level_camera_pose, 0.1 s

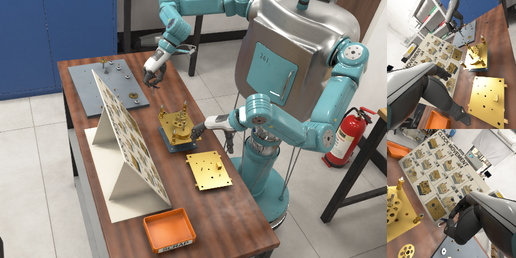R -42 874 1146, -5 100 -5, -72 -7 -69, 0, tips 17 36 106, 19 52 108, 7 44 63. L 167 860 865, 0 100 0, 92 0 -39, 96, tips 15 12 123, 21 -106 124, 4 -106 125. Base. Camera 1892, 8 68 73, 99 -12 0
R490719536495600495428493431000t500500500i500500500m500500500 L542715466500600500592500461096t500500500i500500500m500500500 B500500500

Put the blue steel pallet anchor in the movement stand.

R498716527495600495428493431000t500505498i500496498
